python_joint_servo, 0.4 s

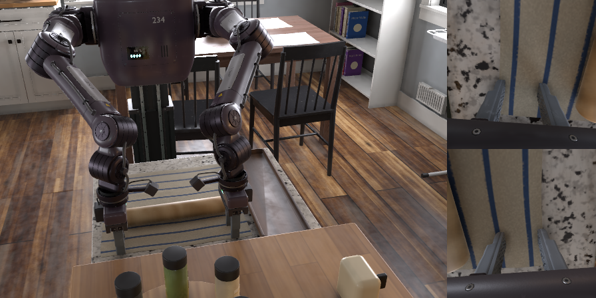R joints 93 7 -127 49 -62 26 47, 627 -132 13, 0 1 -100, 100 0 0, 40. L joints 93 8 -127 49 -62 26 47, 628 139 13, 0 0 -100, -100 0 0, 40. Torso joints 757. Base. Camera 1536 -77 727, -86 19 -47, 22 98 -1
right.servo_j([1.626, 0.124, -2.214, 0.852, -1.089, 0.445, 0.825])
right.gripper.move(0.040)
left.servo_j([1.627, 0.133, -2.218, 0.852, -1.090, 0.447, 0.818])
left.gripper.move(0.040)
torso.move(0.757)
base.move(0.000, 0.000, 0.000)

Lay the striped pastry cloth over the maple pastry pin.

right.servo_j([1.612, 0.115, -2.219, 0.834, -1.081, 0.445, 0.823])
right.gripper.move(0.030)
left.servo_j([1.612, 0.123, -2.224, 0.831, -1.082, 0.449, 0.814])
left.gripper.move(0.030)
